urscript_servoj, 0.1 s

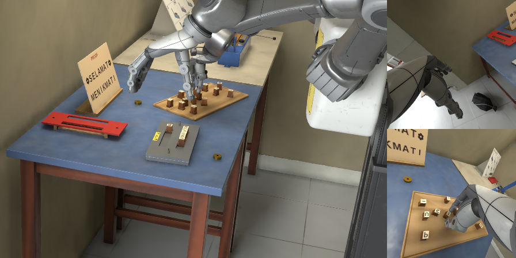R joints 91 74 -108 122 -123 80 -50, 506 -352 74, 0 1 -100, 58 -82 -1, 12, tips 15 31 134, 16 71 136, 7 47 80, -11 44 71. L joints 33 133 -28 144 93 -40 54, 445 399 333, 0 0 -100, -100 0 0, 104, tips 9 10 133, 25 -112 135, 6 -113 135, -11 -113 131. Torso joints 683. Base. Camera 152 1683 815, 15 -90 -40, -97 -21 9
servoj([1.5966, 1.2847, -1.8924, 2.1235, -2.1471, 1.3999, -0.8787]) # right
rq_move(226) # right
set_thumb([0.015, 0.031, 0.134]) # right
set_index([0.016, 0.071, 0.136]) # right
set_middle([0.007, 0.047, 0.080]) # right
set_ring([-0.011, 0.044, 0.071]) # right
servoj([0.5823, 2.3294, -0.4804, 2.5143, 1.6183, -0.6936, 0.9371]) # left
rq_move(0) # left
set_thumb([0.009, 0.010, 0.133]) # left
set_index([0.025, -0.112, 0.135]) # left
set_middle([0.006, -0.113, 0.135]) # left
set_ring([-0.011, -0.113, 0.131]) # left
set_torso([0.683])
set_base([0.000, 0.000, 0.0000])

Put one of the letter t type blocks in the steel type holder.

servoj([1.5920, 1.3133, -1.9091, 2.0910, -2.1396, 1.3958, -0.8755]) # right
set_thumb([0.015, 0.030, 0.134]) # right
set_index([0.016, 0.070, 0.135]) # right
servoj([0.5817, 2.3293, -0.4793, 2.5139, 1.6187, -0.6947, 0.9366]) # left
set_base([0.000, 0.000, -0.0002])
